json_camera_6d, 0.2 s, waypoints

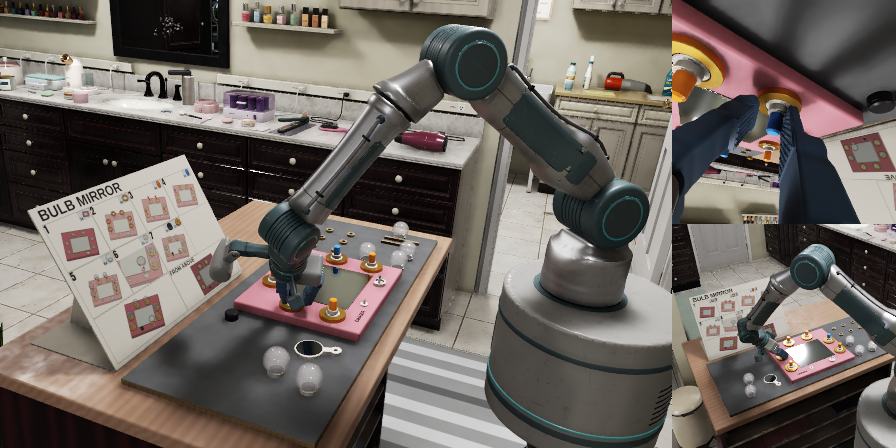R -93 139 1116, -8 50 86, -99 -12 -2, 27. Base. Camera 609, 6 -93 -37
{"arm": {"position": [-0.093, 0.139, 1.116], "rotation": [-0.090, 0.856, -0.510, -0.993, -0.117, -0.021], "gripper": 0.027}, "base": [0.000, 0.000, 0.000]}

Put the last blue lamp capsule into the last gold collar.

{"arm": {"position": [-0.094, 0.139, 1.116], "rotation": [-0.092, 0.855, -0.511, -0.993, -0.118, -0.018], "gripper": 0.027}, "base": [0.000, 0.000, 0.000]}
